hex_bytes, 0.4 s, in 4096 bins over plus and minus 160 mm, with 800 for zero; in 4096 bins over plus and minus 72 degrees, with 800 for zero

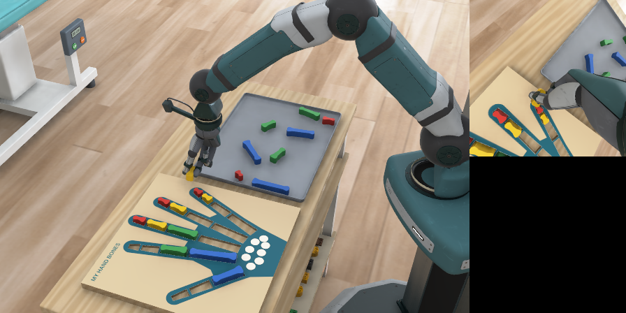R -91 940 1074, -24 80 -55, 32 60 73, 0, tips 47 44 120, 21 46 120, 5 41 64. Base. Camera 1001, 0 64 77, 100 0 0

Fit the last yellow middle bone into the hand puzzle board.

8285809EB8025FC547FFF800800800800800800800800800800800800
